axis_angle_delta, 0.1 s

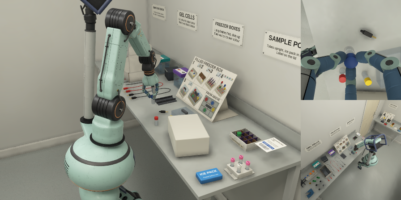R 285 246 137, 14 11 -98, 81 -58 5, 18, tips 0 -17 146, 15 9 146, -14 8 146. Base. Camera -263 -1127 813, 33 84 -43, 93 -38 -4

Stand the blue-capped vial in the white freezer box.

position: 3.6 -2.8 2.4; rotation: -0.03 0.21 -0.98 4.6; gripper: 0.3; thumb: 0.0 1.1 -0.5; index: -1.2 -0.8 -0.7; middle: 1.2 -0.7 -0.7
base: 0.0 0.0 0.0
